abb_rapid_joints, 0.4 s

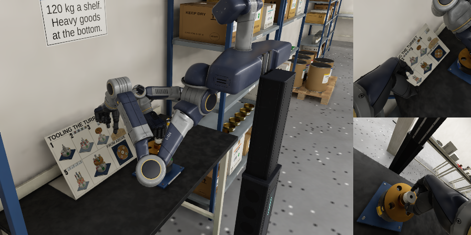R joints -15 59 -55 56 81 -113 -111, 360 89 195, -1 1 -100, -100 4 1, 24, tips 15 20 125, 15 74 125, 7 43 74, -10 41 65, -21 39 60. L joints 83 57 -55 118 68 -96 2, 405 331 341, 0 0 -100, -97 26 0, 24, tips 15 -19 125, 15 -74 125, 6 -43 74, -10 -40 66, -21 -39 60. Torso joints 754. Base. Camera -391 1029 892, 51 -74 -44, -81 -58 2
T_ROB_R: MoveAbsJ [-14.5,59.3,-55.2,56.2,80.7,-113.0,-110.6], vmax, fine, tool0;
T_ROB_R: g_MoveTo 24.0;
T_ROB_R: Set_thumb [15.2,19.6,124.6];
T_ROB_R: Set_index [15.3,73.8,125.1];
T_ROB_R: Set_middle [6.6,43.3,74.1];
T_ROB_R: Set_ring [-9.7,40.6,65.5];
T_ROB_R: Set_little [-21.1,38.6,59.7];
T_ROB_L: MoveAbsJ [82.5,57.0,-55.5,118.3,68.4,-95.6,1.7], vmax, fine, tool0;
T_ROB_L: g_MoveTo 24.2;
T_ROB_L: Set_thumb [15.1,-19.4,124.6];
T_ROB_L: Set_index [15.1,-73.9,125.1];
T_ROB_L: Set_middle [6.1,-43.3,74.2];
T_ROB_L: Set_ring [-10.0,-40.2,65.8];
T_ROB_L: Set_little [-21.0,-39.2,59.6];
Set_torso [754.3];
Set_base [0.0,0.0,0.0];

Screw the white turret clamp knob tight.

T_ROB_R: MoveAbsJ [-13.4,60.4,-58.4,56.3,83.3,-111.6,-110.2], vmax, fine, tool0;
T_ROB_R: g_MoveTo 16.0;
T_ROB_R: Set_thumb [15.2,25.6,124.6];
T_ROB_R: Set_index [15.3,69.8,125.0];
T_ROB_R: Set_middle [6.3,43.7,73.6];
T_ROB_R: Set_ring [-9.8,40.6,65.0];
T_ROB_R: Set_little [-20.8,38.6,59.7];
T_ROB_L: Set_thumb [15.2,-18.8,124.5];
T_ROB_L: Set_index [15.1,-73.6,125.0];
T_ROB_L: Set_middle [5.7,-43.7,73.5];
T_ROB_L: Set_ring [-10.1,-40.2,65.9];
T_ROB_L: Set_little [-20.7,-39.2,59.7];
